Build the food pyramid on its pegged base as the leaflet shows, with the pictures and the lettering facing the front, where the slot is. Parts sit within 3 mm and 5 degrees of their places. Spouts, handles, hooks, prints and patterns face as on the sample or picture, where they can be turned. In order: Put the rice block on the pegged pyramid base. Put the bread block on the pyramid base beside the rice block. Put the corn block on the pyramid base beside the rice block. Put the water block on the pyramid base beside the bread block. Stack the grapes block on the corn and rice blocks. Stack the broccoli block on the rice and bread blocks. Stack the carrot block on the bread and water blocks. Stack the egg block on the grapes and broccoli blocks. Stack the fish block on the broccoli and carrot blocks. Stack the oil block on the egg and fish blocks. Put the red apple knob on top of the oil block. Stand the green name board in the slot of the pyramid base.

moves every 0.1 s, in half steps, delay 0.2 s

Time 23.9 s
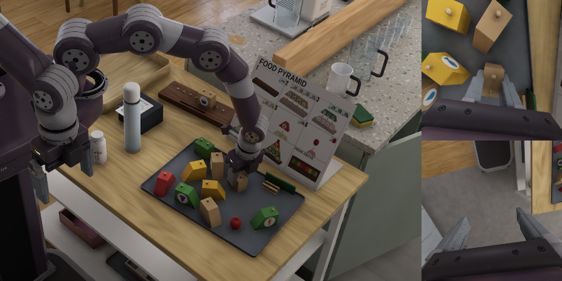C541 R448718456499600500567501574094e391625476 L545814564491598515585500553032e516698554

L483424534500476500500
L475418552500458500500
Re500502500 L473428559499446502500e489436548
L474444557501438503500
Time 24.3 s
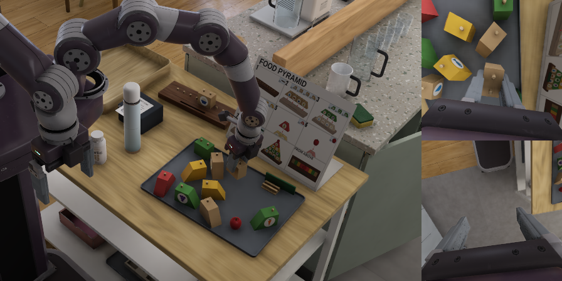C541 R447718456499600500567501574094e391625476 L542799571490599513575499566032e513683559

L475454555502436501500
L476458554502436501500
L475460552500436500500
L475462555500436500500
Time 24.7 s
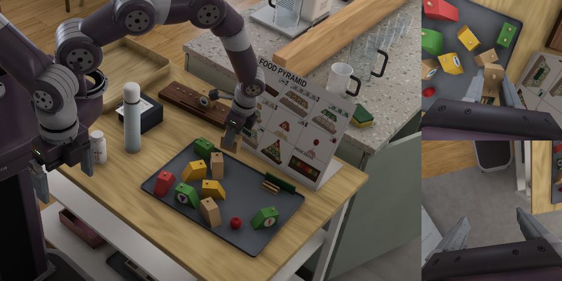C541 R448718456499600500567501574094e391625476 L537789583484599507536500593032e510674569

L474464557499436502500
L476466558499436502500
L476468558502438501500
L476470558502438501500
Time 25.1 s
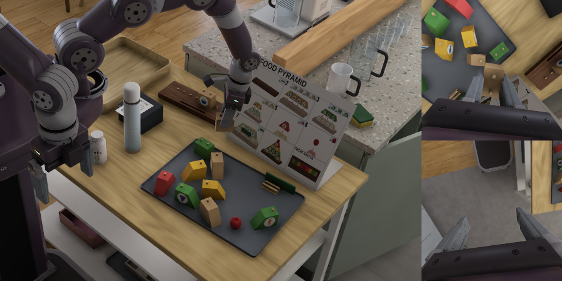C541 R447718456499600500567500574094e391625476 L532782595483598497488501599032e504669580

L476474558500438500500
L476478561500438500500
L475482562502438501500
L475484562502436501500
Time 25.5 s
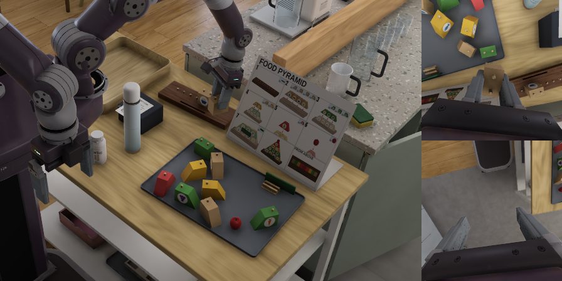C541 R447718456499600500567500574094e391625476 L527776608486598490444501583032e498667590

L475488562500436500500
L475492562500438500500
L477498563502438501500
L478500566503438499500
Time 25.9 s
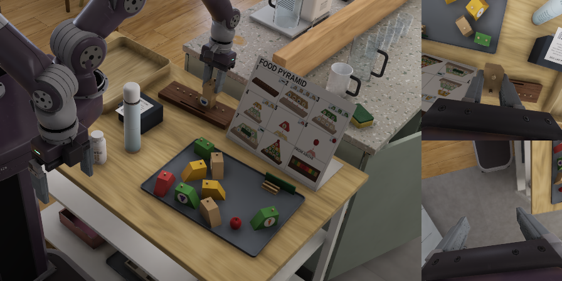C541 R447718456499600500567500574094e391625476 L522774622492598484412500547032e492668599

L477506563501438498500
L475510562500438500500
L477516563502438501500
L477518563502436501500
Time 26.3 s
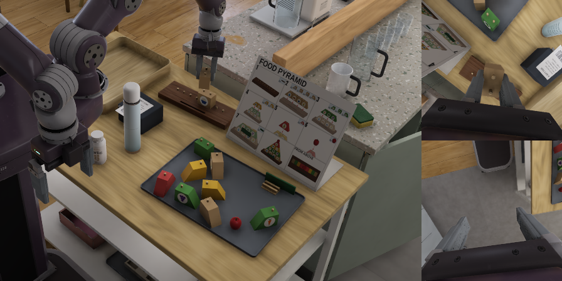C541 R447718456499600500567500574094e391625476 L517776636500598482400500501032e485672608

L479524560503436499500
L480530558503438499500
L481536557503438499500
L482546552503438499500
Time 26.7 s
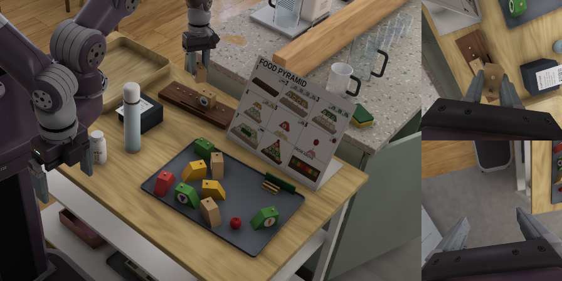C541 R447717456499600500567500574094e391625476 L512781650508598484411500454032e480679615

L485568543500442500500
L489586533500450500500
L493582519503470499500
L497562505503488499500
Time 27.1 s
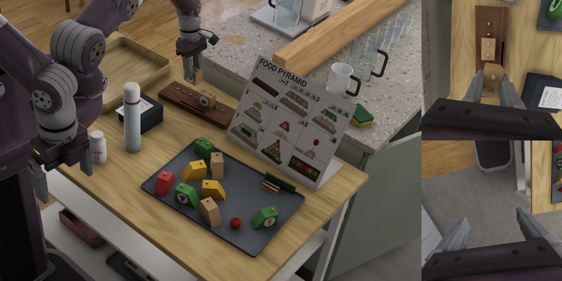C541 R447717456499600500567500574094e391625476 L509793660513598487436499423032e477689620

L501530498
L501508498503500499500
hold
hold
